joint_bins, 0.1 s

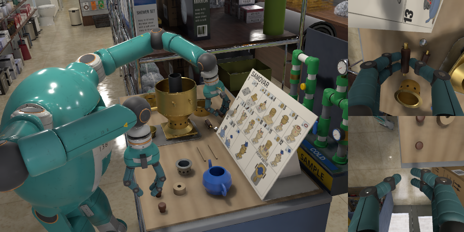R joints 93 93 -70 124 107 -89 32, 359 -304 143, 0 0 -100, 93 36 0, 18, tips 0 -18 146, 12 17 147, -12 17 147. L joints 99 66 -86 94 -92 80 -101, 544 274 82, 19 14 -97, -85 -47 -23, 12, tips 0 13 145, 12 -16 146, -12 -16 146. Torso joints 477. Base. Camera 564 -986 727, -15 87 -46, 99 13 -7

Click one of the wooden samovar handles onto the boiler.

128 128 128 128 128 128 128 35 128 128 128 128 128 128 128 128 128 141 119 125 129 129 142 159 0 128 128 128 128 128 128 128 128 128 128 128 128 128
